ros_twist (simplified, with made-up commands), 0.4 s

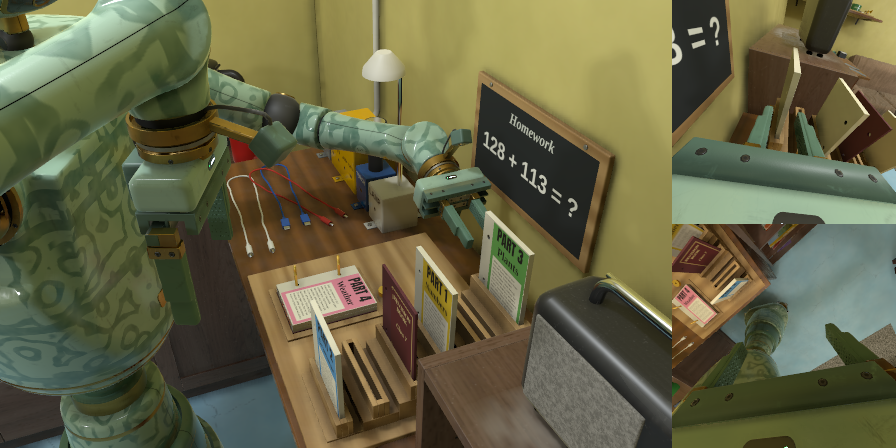R 322 -256 398, 0 0 -100, 0 -100 0, 110. L 617 90 187, 39 -89 -25, -92 -40 0, 32. Base. Camera 497 -683 738, -10 82 -56, 99 9 -5

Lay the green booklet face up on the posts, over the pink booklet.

right_twist: {linear: {x: 0.000, y: 0.000, z: 0.000}, angular: {x: 0.00, y: 0.00, z: 0.00}}
right_gripper: {position: 0.110}
left_twist: {linear: {x: 0.057, y: -0.122, z: -0.037}, angular: {x: 0.00, y: 0.00, z: 0.00}}
left_gripper: {position: 0.032}
cmd_vel: {linear: {x: 0.000, y: 0.000}, angular: {z: 0.000}}
